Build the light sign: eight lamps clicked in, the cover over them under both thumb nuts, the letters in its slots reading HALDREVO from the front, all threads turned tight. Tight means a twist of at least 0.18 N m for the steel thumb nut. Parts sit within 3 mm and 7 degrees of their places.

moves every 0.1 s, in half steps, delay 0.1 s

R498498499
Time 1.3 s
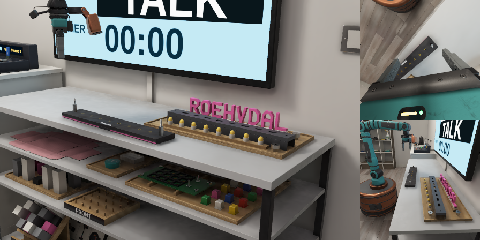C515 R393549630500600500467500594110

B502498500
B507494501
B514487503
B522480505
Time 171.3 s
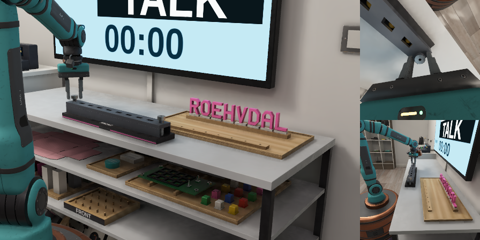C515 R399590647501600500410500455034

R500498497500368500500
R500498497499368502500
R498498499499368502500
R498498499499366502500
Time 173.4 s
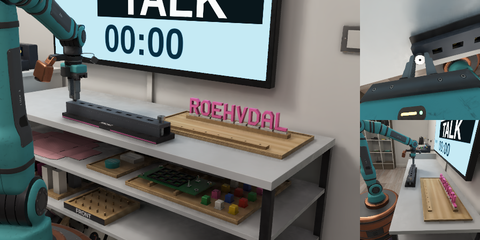C515 R399590647500600500569500428023

R498498499500626500500
R498498499500632500500
R498498499500632500500
R498496499500632500500
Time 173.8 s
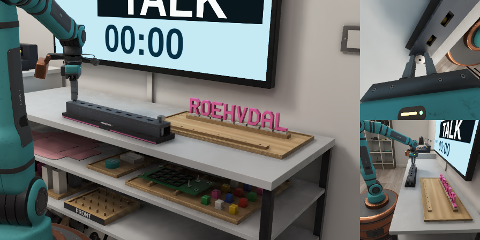C515 R399590647500600500495500400023

R498496499500634500500
R498496499500634500500
R498496499500634500500
R498496499500632500500
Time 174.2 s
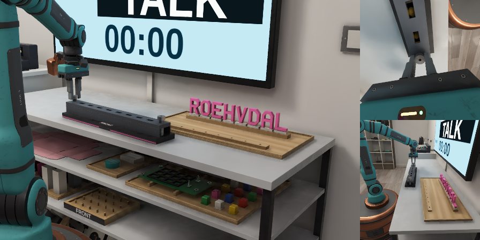C515 R399590647500600500427500432023

R498496499500632500500
R498496499500634500500
R498496499500634500500
R498496499500634500500
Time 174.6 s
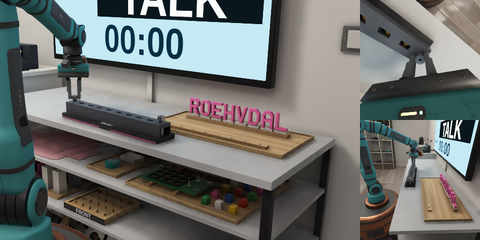C515 R399590647500600500400500503023

R500496500500632500500
R500496500500632500500
R500496500500634500500
R500496500500634500500
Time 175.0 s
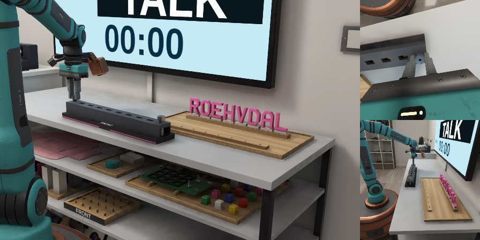C515 R399590647500600500424500564023

R500496500500634500500
R501496498500632500500
R501496498500632500500
R501496498500634500500
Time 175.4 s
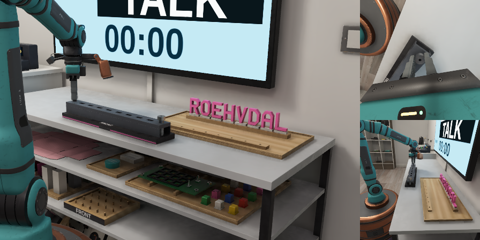C515 R399591647500600500490500600023

R500496497500634500500
R500496497500634500500
R500496497500632500500
R500496497500630500500
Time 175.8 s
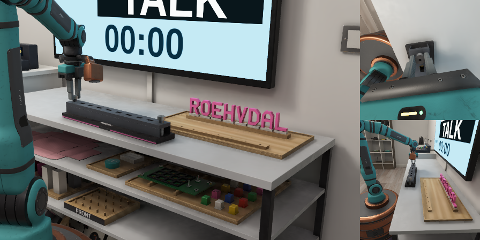C515 R399591647500600500563500578023

R500496497500614500500
R500496497500594500500
R500496497500560500500
hold
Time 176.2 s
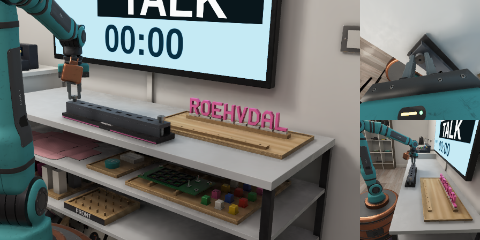C515 R399591647500600500598500521023

hold
hold
hold
R500496497500500500511
hold
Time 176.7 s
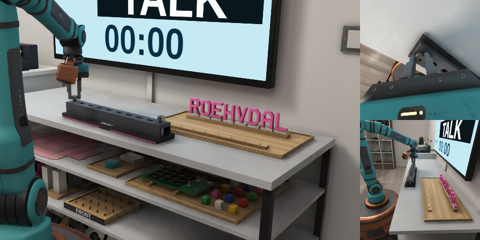C515 R399591647500600500599500517023

hold
hold
R498498499500494500500
R498498499500472500500
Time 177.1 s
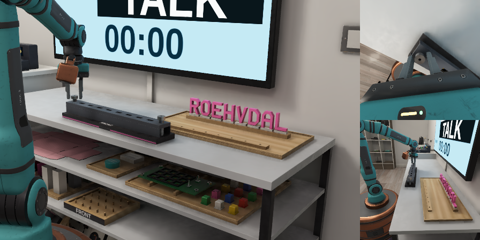C515 R399590647500600500599500517034

R498498499500442500500
R500498497500410500500
R500496497500388500500
R500496497501374498500
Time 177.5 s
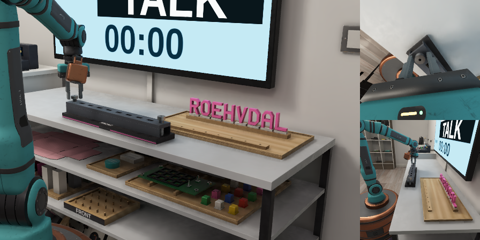C515 R399590647500600500586500550034

R498496499501370498500
R498498499501368498500
R498498499500368500500
R500498497500366500500
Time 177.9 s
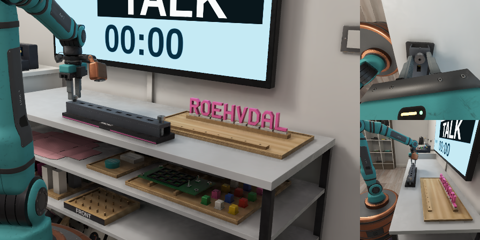C515 R399590647500600500520500598034

R500498497500366500500
R500498497500368500500
R500498497500368500500
R500498497502368501500
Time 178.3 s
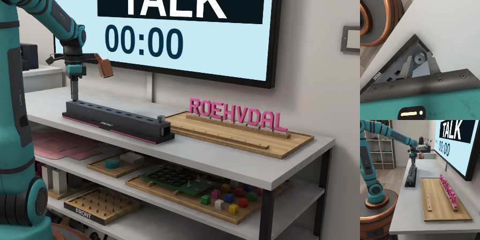C515 R399590647500600499446501584034

R500496497502368501500
R500496497502368501500
R498496499500366500500
R498498499500366500500
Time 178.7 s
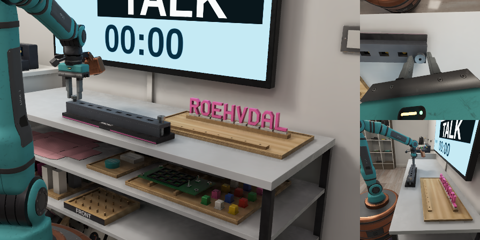C515 R399590647500600500403500522034

R498498499500368500500
R500498497502368501500
R500498497502368501500
R500498497502368501500
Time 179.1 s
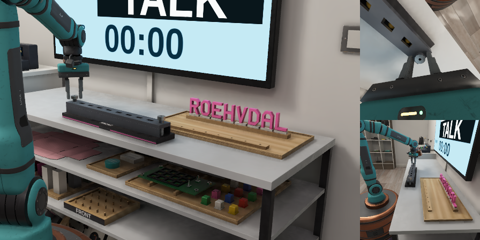C515 R399590647500600500410500456034

R500498497500368500500
R498498499500366500500
R498498499500370500500
R498498499500386500500
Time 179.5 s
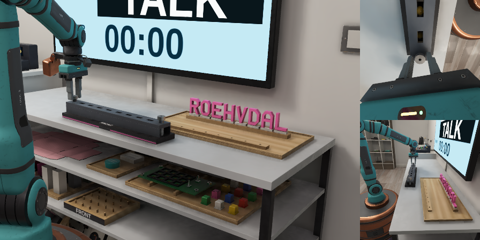C515 R399590647500600500475500403034

R500498497500408500500
R500496497500442500500
R500496497500470500500
hold
